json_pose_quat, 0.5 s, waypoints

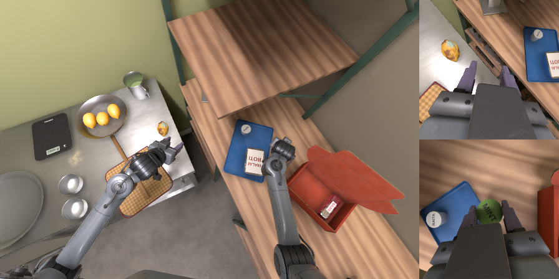R 554 -287 120, 47 -27 -84, -51 -86 0, 51. L 444 194 231, 68 -18 -71, -26 -97 0, 50. Base. Camera 215 9 929, 36 6 -93, 16 -99 0
{"right": {"position": [0.554, -0.287, 0.120], "rotation": [0.073, 0.925, -0.252, 0.275], "gripper": 0.051}, "left": {"position": [0.444, 0.194, 0.231], "rotation": [0.050, 0.917, -0.121, 0.378], "gripper": 0.050}, "base": [0.000, 0.000, 0.000]}

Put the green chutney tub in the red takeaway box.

{"right": {"position": [0.466, -0.404, 0.133], "rotation": [0.089, 0.911, -0.297, 0.272], "gripper": 0.050}}
